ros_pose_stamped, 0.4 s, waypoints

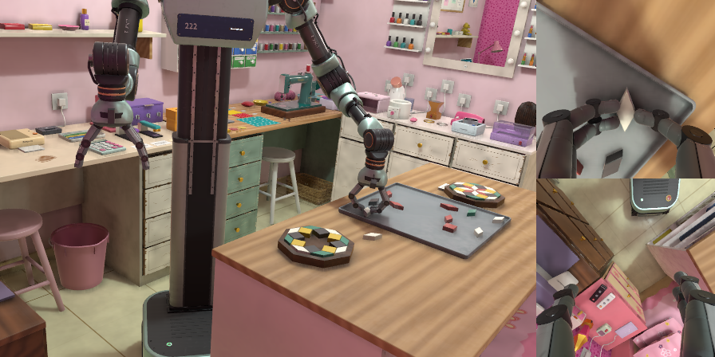R 552 -282 242, 0 0 -100, 0 100 0, 126, tips 0 -75 146, 12 74 147, -12 74 147. L 347 479 15, 0 0 -100, -44 -90 0, 16, tips 0 19 130, 12 -15 132, -12 -14 132. Base. Camera 1734 -225 629, -91 24 -33, 23 97 8
right_pose: {position: {x: 0.5522, y: -0.2824, z: 0.2417}, orientation: {x: 0.001, y: -1.000, z: 0.001, w: 0.001}}
right_gripper: {position: 0.1261}
right_thumb: {thumb_x: 0.0000, thumb_y: -0.0749, thumb_z: 0.1456}
right_index: {index_x: 0.0115, index_y: 0.0737, index_z: 0.1467}
right_middle: {middle_x: -0.0115, middle_y: 0.0737, middle_z: 0.1467}
left_pose: {position: {x: 0.3471, y: 0.4791, z: 0.0154}, orientation: {x: 0.974, y: -0.226, z: 0.002, w: 0.000}}
left_gripper: {position: 0.0161}
left_thumb: {thumb_x: 0.0000, thumb_y: 0.0186, thumb_z: 0.1304}
left_index: {index_x: 0.0115, index_y: -0.0147, index_z: 0.1316}
left_middle: {middle_x: -0.0115, middle_y: -0.0144, middle_z: 0.1316}
base: {forward: 0.0000, left: 0.0000, turn_left: 0.000}

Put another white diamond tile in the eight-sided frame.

right_pose: {position: {x: 0.5524, y: -0.2823, z: 0.2417}, orientation: {x: 0.001, y: -1.000, z: 0.000, w: 0.001}}
right_index: {index_x: 0.0115, index_y: 0.0736, index_z: 0.1467}
right_middle: {middle_x: -0.0115, middle_y: 0.0736, middle_z: 0.1468}
left_pose: {position: {x: 0.3471, y: 0.4792, z: 0.0246}, orientation: {x: 0.974, y: -0.226, z: 0.002, w: 0.001}}
left_gripper: {position: 0.0016}
left_thumb: {thumb_x: 0.0000, thumb_y: 0.0096, thumb_z: 0.1248}
left_index: {index_x: 0.0115, index_y: -0.0067, index_z: 0.1271}
left_middle: {middle_x: -0.0115, middle_y: -0.0064, middle_z: 0.1271}
